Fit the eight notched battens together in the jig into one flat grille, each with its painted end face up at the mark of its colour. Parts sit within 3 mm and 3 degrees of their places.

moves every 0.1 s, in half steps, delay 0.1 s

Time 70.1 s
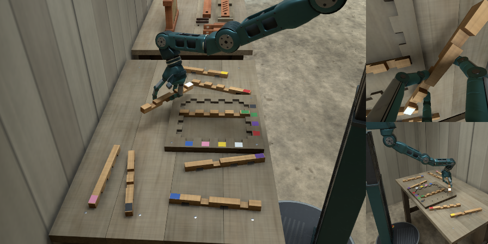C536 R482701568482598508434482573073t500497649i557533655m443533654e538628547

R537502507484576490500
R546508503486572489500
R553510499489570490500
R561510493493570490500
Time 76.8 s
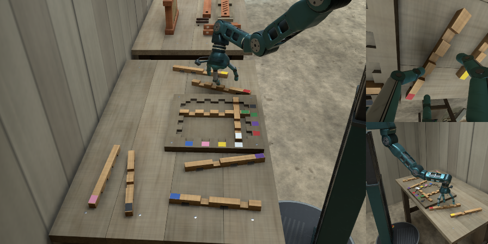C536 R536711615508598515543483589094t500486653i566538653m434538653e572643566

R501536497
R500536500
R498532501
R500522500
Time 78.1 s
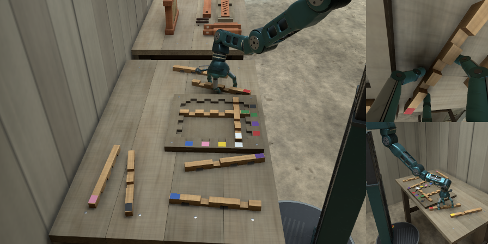C536 R536721615507598516543483589082t500489651i560534654m440534654e571641567

Rt500509496i491495501m509495501
Rt500509496i491495501m509495501
Ri491495501m509495501
Rt500510496
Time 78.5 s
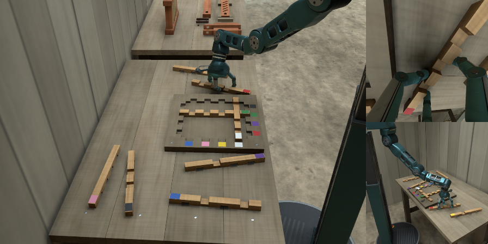C536 R536721615507598516543483589070t500496649i555532655m445532655e571641567

Rt500510495
Ri493496501m507496501
hold
hold
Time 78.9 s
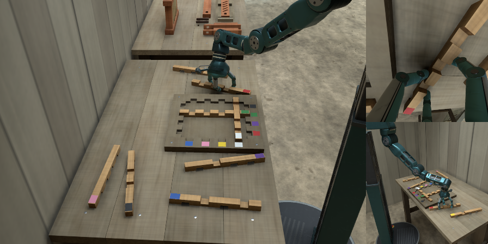C536 R536721615507598516543483589069t500496650i554531655m446531655e571641567

R500496500
R500484500e500482500
R500466500e498462501
R500452500e500454500
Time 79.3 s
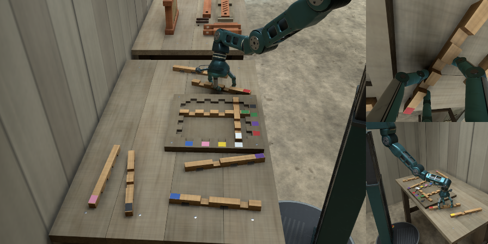C536 R536719615508599515543483589069t500496650i554531655m446531655e571640567

R500446500e503460496
R500450500e501462497
R500456500e501462497
R500464500e500460500
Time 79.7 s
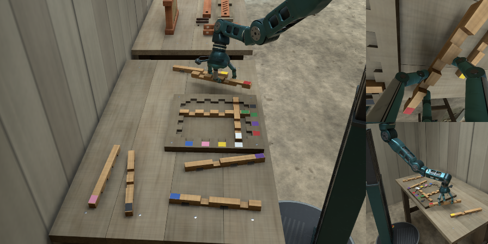C536 R536708615507598516543483589069t500496650i554531655m446531655e571631567

R500478500e497458504
hold
hold
hold
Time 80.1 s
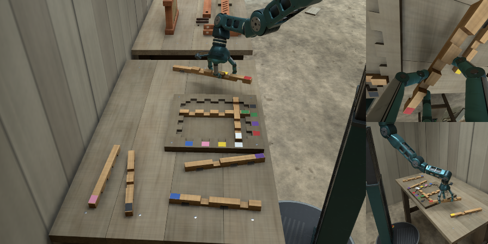C536 R536703615507598516543483589069t500496650i554531655m446531655e571623567

hold
hold
R492498488500498500500
R483500475500496500500
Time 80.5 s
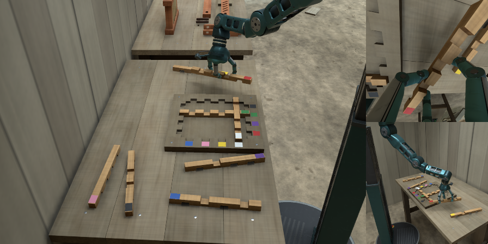C536 R536703615507598516543483589069t500496650i554531655m446531655e571623567

R470502452500494500500
R459502429500492500500
R449500402498490501500
R447500384498488501500
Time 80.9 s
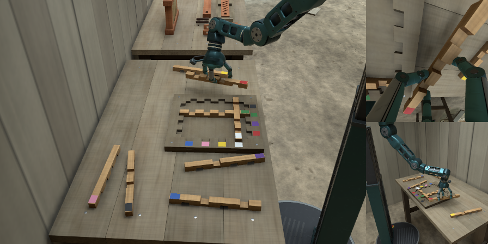C536 R529704602507599516538483591069t500496650i554531655m446531655e570629559

R452500372498486501500
R461500368498484501500
R473500369498484501500
R482500374498486501500
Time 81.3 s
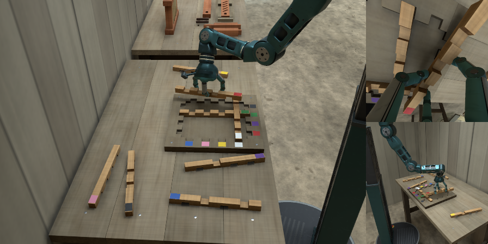C536 R519704574505599516528484595069t500496650i554531655m446531655e571639542

R493500375498486501500
R501500377496486502500
R510500382496486500500
R516500390497486499500
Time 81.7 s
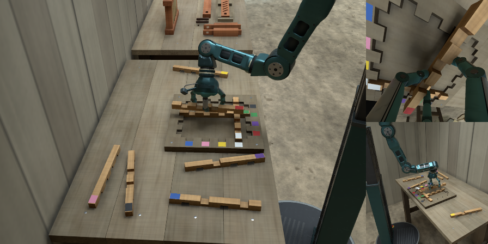C536 R518704547502599515517485597069t500496650i554531655m446531655e578645527

R520502411498488501500
R520504431498490501500
R516512455
R509518473498496501500
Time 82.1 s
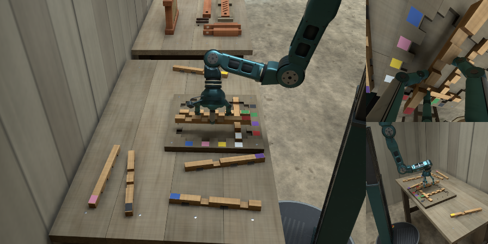C536 R522705529501599514509486599069t500496650i554531655m446531655e586648519

R504512489
hold
R498500501
hold
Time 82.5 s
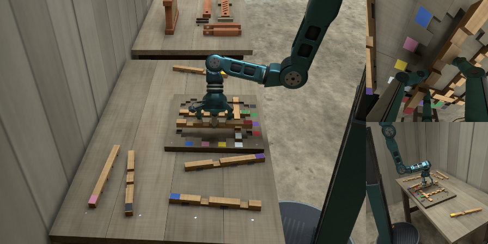C536 R523707526501599514508486599069t500496650i554531655m446531655e588648518

R500500500
R500508500497500499500
R500518500496502500500
R498524501
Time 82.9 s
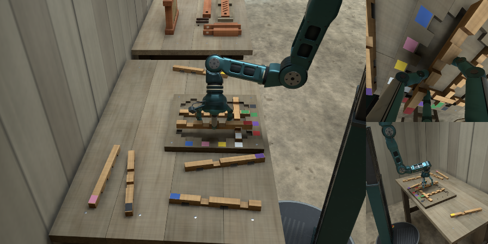C536 R523708526501599512508488599069t500496650i554531655m446531655e587648518

R500528500
R500528500
R502524499
R502518499
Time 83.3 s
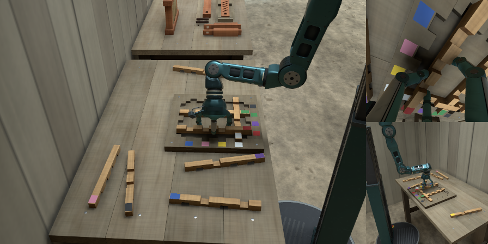C536 R523714526501599512509488599069t500496650i554531655m446531655e587648518

R500514500
R500508500
hold
hold
